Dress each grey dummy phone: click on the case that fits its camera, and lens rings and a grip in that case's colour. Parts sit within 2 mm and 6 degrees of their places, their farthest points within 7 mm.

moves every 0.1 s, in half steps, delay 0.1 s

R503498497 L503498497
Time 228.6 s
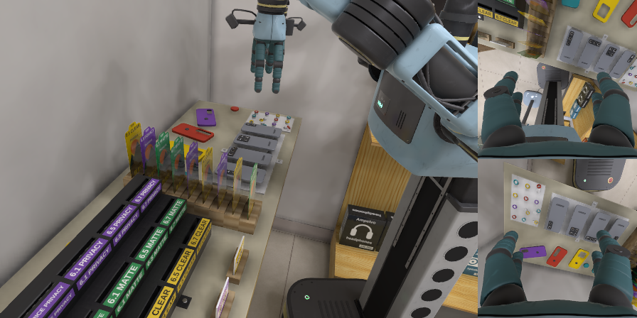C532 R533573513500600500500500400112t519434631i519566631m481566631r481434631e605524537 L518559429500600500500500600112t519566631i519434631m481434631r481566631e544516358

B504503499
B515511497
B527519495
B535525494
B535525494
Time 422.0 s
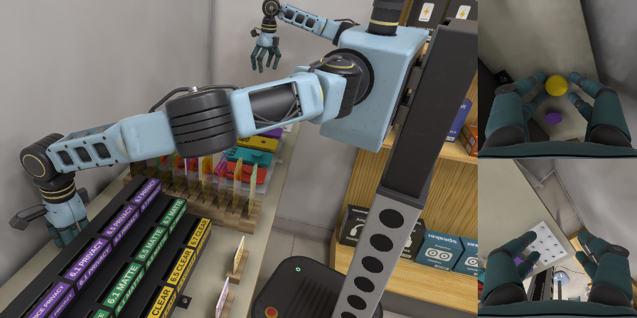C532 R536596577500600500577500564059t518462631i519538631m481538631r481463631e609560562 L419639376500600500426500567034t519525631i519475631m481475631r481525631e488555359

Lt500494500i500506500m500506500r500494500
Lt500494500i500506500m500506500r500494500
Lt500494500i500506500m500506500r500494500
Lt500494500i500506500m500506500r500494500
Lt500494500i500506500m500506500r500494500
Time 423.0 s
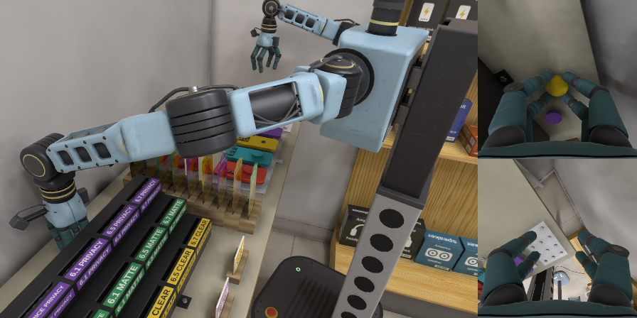C532 R536596577500600500577500564059t518462631i519538631m481538631r481463631e609560562 L419639376500600500426500567013t519514631i519485631m481485632r481514631e488555359

Li500506498m500506498
hold
Lr500494498
hold
hold
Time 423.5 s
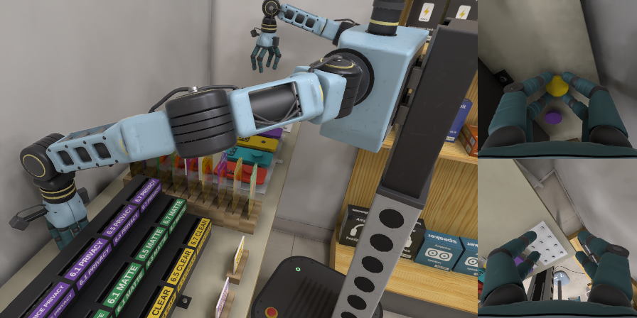C532 R536596577500600500577500564059t518462631i519538631m481538631r481463631e609560562 L419639376500600500426500567012t519514631i519486631m481486631r481514631e488555359

L502476499
L502452499
L502416501
L504390499
L504368501t500495499i500507498r500493498
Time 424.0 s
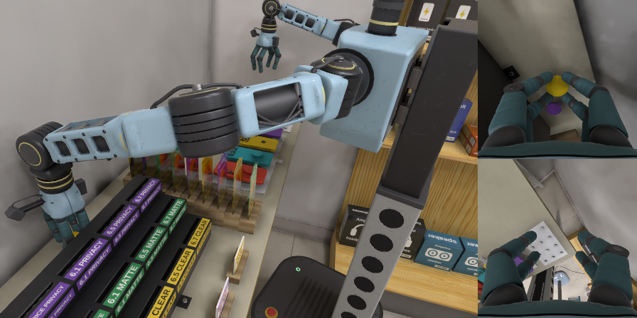C532 R536596577500600500577500564059t518462631i519538631m481538631r481463631e609560562 L419631376500600500426500567012t519514631i519486631m481486631r481514631e490554357

L504358501i500508497m500507497r500492497
L508352507501502498500t500494498m500508497
L515352513501506498500i500509497
L528356525501514498500
L541364537498520499500e510470495
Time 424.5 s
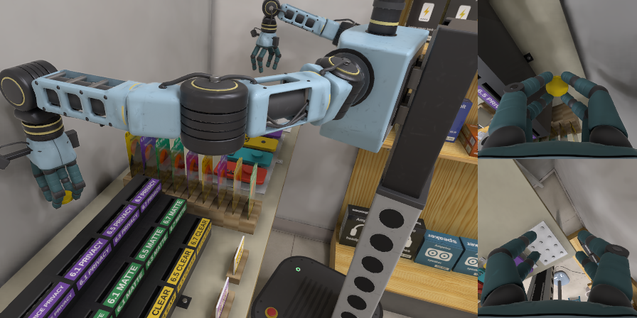C532 R536596577500600500577500564059t518462631i519538631m481538631r481463631e609560562 L420606377500600501427499568011t519513631i519486631m481486631r481513631e493549353

L558378552498524499500
L572392567498526499500
L586414582499526498500
L596436593501526498500
L602458599501526498500
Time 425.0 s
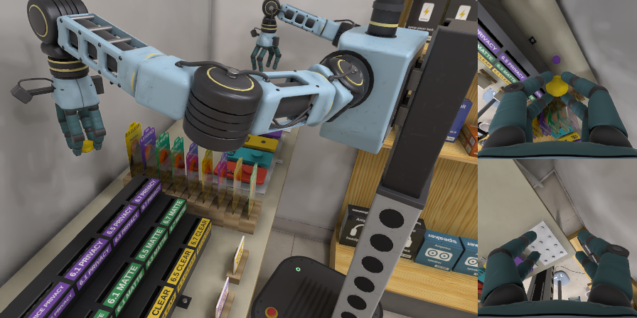C532 R536596577500600500577500564059t518462631i519538631m481538631r481463631e609561562 L432581390499600500439500579011t519513631i519486631m481486631r481513631e496545351

L606476602501526498500
L607488604501528498500
L609494605501528496500
L611498605501528496500
L611502605501526496500e482476526
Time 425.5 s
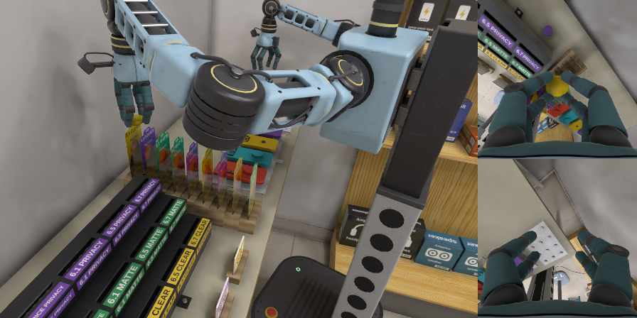C532 R536596577500600500577500564059t518462631i519538631m481538631r481463631e609561562 L452577410499600499455500589011t519513631i519486631m481486631r481513631e496544350

L611504605501526498500e478472533
L611508605501526498500e476464541
L611514606501526498500
L609518605501526496500
L609526603503528497500
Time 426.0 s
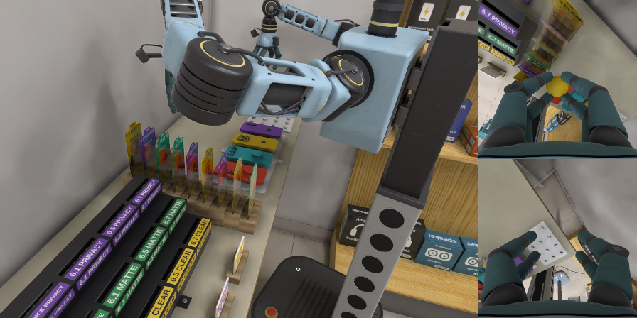C532 R536596577500600500577500564059t518462631i519538631m481538631r481463631e609561562 L473578431499600499471501596011t519513631i519486631m481486631r481513631e492539357

L607532602503528497500
L607538602503528497500e469464593
L606544600501526496500
L605550597501526496500
L603556597502526499500
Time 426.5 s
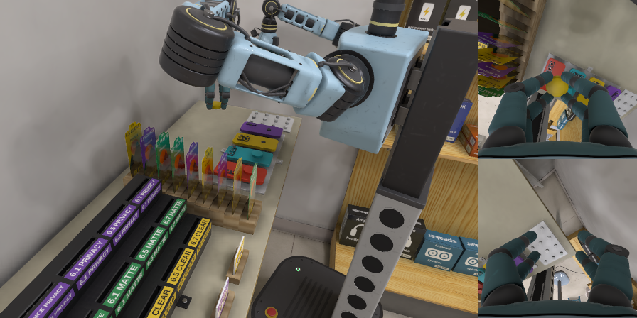C532 R536596577500600500577500564059t518462631i519538631m481538631r481463631e609561562 L491584449499600499488501599011t519513631i519486631m481486631r481513631e485531374

L601562596502526499500
L600568594502526499500
L598572591503528497500e499508637
L597576589503528497500e508514636
L595580588503526497500e516522636
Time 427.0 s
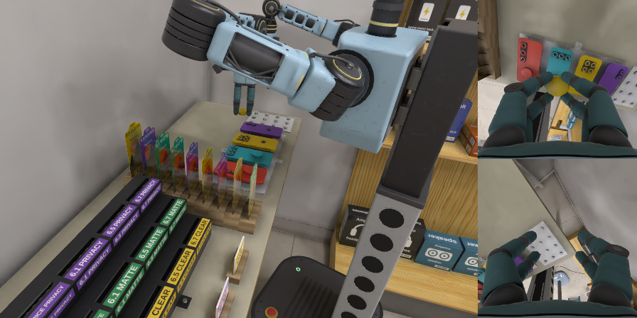C532 R536596577500600500577500564059t518462631i519538631m481538631r481463631e609561562 L512597470499600499507501600011t519513631i519486631m481486631r481513631e482529399

L592586585502526499500
L586592577502526499500
L574596568502526499500
L555590547502520499500
L535578529502516499500
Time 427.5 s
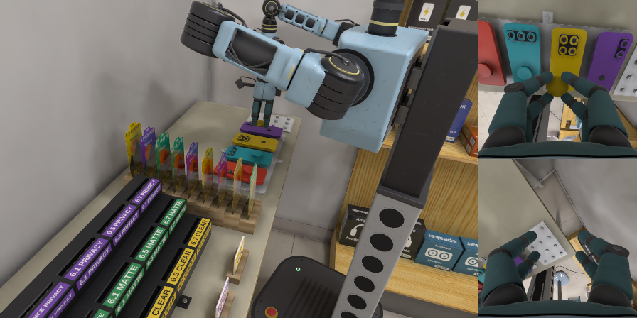C532 R537596577500600500577500564059t518462631i519538631m481538631r481463631e609560562 L528615486500600499525501597011t519513631i519486631m481486631r481513631e487535425

L519554512t499496498i501509496m501508497r501492497
hold
hold
hold
Li501508497m501508497r501492497
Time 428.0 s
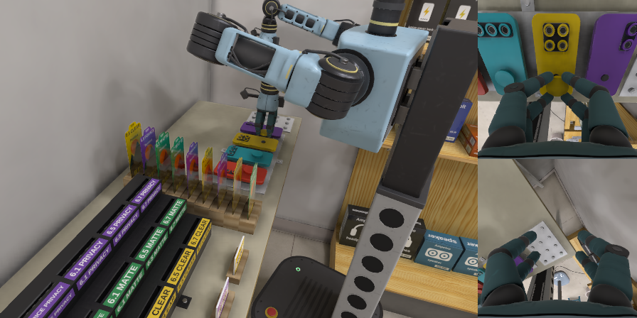C532 R536596577500600500577500564059t518462631i519538631m481538631r481463631e609560562 L531623489500600499530501595011t519513631i519487631m481486631r481513631e489541432

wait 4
L499500496
hold
hold
hold
L497512495
L498524493
L497530495
